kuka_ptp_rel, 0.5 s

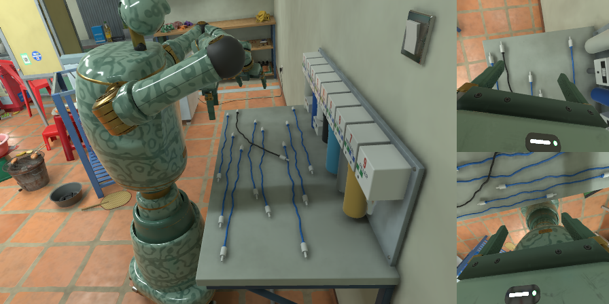R joints 121 7 -90 121 -100 97 -97, 286 26 251, -1 0 -100, 0 -100 0, 110. L joints 125 70 -121 129 -153 121 -97, 423 405 192, 17 47 -87, 93 -37 -2, 110. Torso joints 282. Base. Camera 437 -918 664, -11 84 -53, 99 6 -11

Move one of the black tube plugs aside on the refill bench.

R: PTP_REL {A1 4.47, A2 -0.92, A3 1.72, A4 1.66, A5 2.13, A6 -0.13, A7 2.78}
L: PTP_REL {A1 2.66, A2 2.95, A3 2.70, A4 3.49, A5 -2.14, A6 4.66, A7 -2.94}
SET_torso({t1 -42.1})
